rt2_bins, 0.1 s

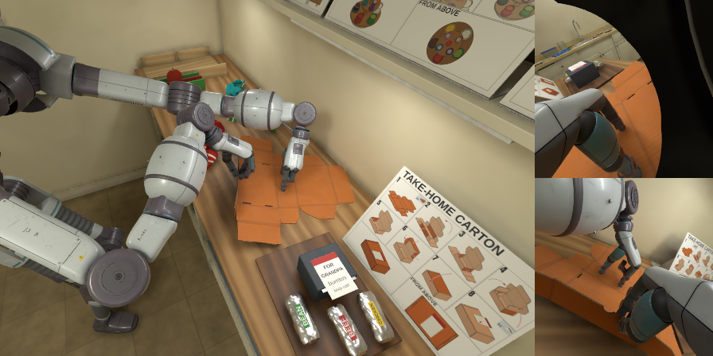R 705 30 970, -3 0 -100, 100 -4 -3, 0, tips 20 48 152, 30 65 153, 6 67 153. L 871 73 884, -21 2 -98, 7 100 0, 47, tips 23 -8 156, 22 -94 159, 9 -56 78. Base. Camera 748 -695 1659, 5 71 -70, 100 -6 2

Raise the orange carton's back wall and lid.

0 128 128 128 128 128 128 255 128 128 128 128 128 128 128 128 128 128 128 128 128 128 128 166 128 128 128 128 128 128 128 128 129 128 128 128
